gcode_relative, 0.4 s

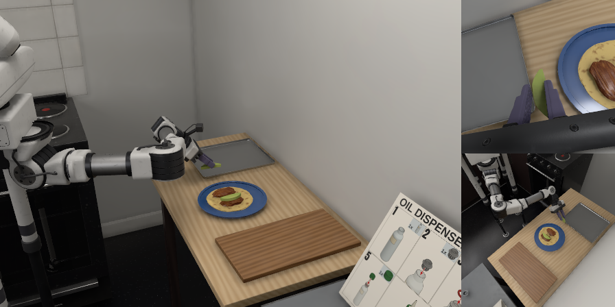R 729 331 77, 69 14 -71, 20 -98 0, 21. Base. Camera 660 -1192 863, 9 89 -44, 99 -10 -2

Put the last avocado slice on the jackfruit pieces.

G91 G1 X2.9 Y-43.2 Z-1.4 A0.1 B0.5 C6.2 S18.0
